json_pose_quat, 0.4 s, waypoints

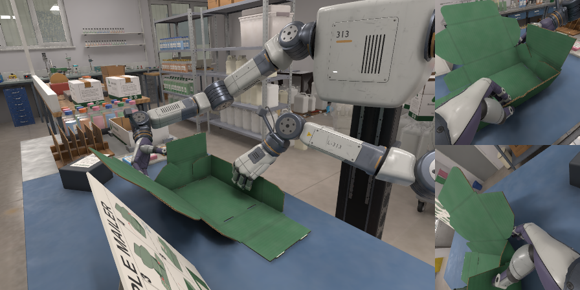R 552 -395 84, -16 96 -25, 82 -1 -57, 96, tips 15 -9 123, 21 106 124, 4 106 125, -13 106 122, -28 104 103. L 385 -199 48, -23 -44 -87, -95 29 11, 0, tips 17 -41 123, 21 -54 125, 4 -53 124, -12 -52 120, -27 -52 108. Base. Camera 933 279 428, -64 -68 -35, -71 70 -5
{"right": {"position": [0.552, -0.395, 0.084], "rotation": [0.569, -0.670, -0.417, -0.231], "gripper": 0.096, "thumb": [0.015, -0.009, 0.123], "index": [0.021, 0.106, 0.124], "middle": [0.004, 0.106, 0.125], "ring": [-0.013, 0.106, 0.122], "little": [-0.028, 0.104, 0.103]}, "left": {"position": [0.385, -0.199, 0.048], "rotation": [0.234, 0.587, -0.768, 0.107], "gripper": 0.000, "thumb": [0.017, -0.041, 0.123], "index": [0.021, -0.054, 0.125], "middle": [0.004, -0.053, 0.124], "ring": [-0.012, -0.052, 0.120], "little": [-0.027, -0.052, 0.108]}, "base": [0.000, 0.000, 0.000]}

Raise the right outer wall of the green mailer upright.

{"right": {"position": [0.549, -0.375, 0.087], "rotation": [0.598, -0.615, -0.477, -0.188], "gripper": 0.093, "thumb": [0.016, -0.005, 0.125], "middle": [0.004, 0.101, 0.125], "ring": [-0.013, 0.102, 0.122], "little": [-0.028, 0.101, 0.105]}, "left": {"position": [0.385, -0.199, 0.037], "rotation": [0.244, 0.592, -0.764, 0.085], "thumb": [0.018, -0.069, 0.109], "index": [0.020, -0.040, 0.118], "middle": [0.005, -0.048, 0.121], "ring": [-0.012, -0.051, 0.120], "little": [-0.027, -0.051, 0.109]}, "base": [0.000, -0.001, 0.000]}
